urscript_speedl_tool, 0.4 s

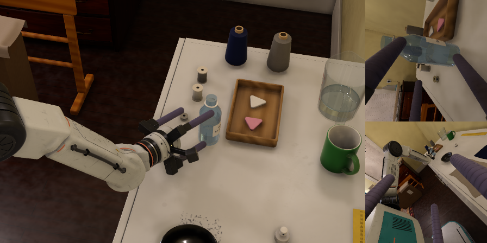R -327 697 42, 42 19 89, 91 -13 -40, 116. L 48 998 870, 68 21 71, 23 85 -48, 99. Camera 1068, 1 75 66, 100 -1 0

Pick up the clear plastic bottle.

speedl(in_tool([0.000, 0.000, 0.000, 0.00, 0.00, 0.00]), a=5) # right
rq_move(0) # right
speedl(in_tool([-0.001, 0.009, 0.095, 0.00, -0.01, 0.00]), a=5) # left
rq_move(71) # left
